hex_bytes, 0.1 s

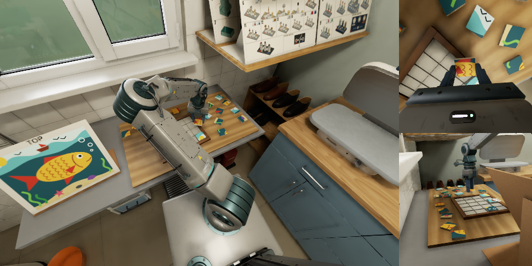R -6 628 578, 0 100 1, 99 0 -15, 47. Camera 1537, 0 79 61, 100 0 0

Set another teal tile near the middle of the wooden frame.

7906AC8218017F863BA99
